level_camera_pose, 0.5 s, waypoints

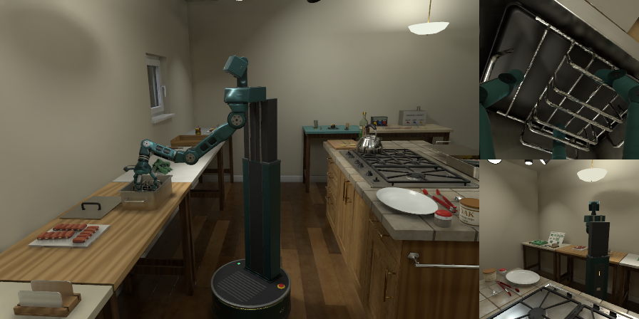R -575 593 1771, -8 100 5, 10 -4 99, 100, tips 0 -59 153, 50 29 152, -51 29 152. Base. Camera 685, -1 24 97, 100 3 0
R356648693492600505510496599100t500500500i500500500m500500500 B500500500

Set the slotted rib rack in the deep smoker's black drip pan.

R358654693493600505510496599085i495496500m505497500
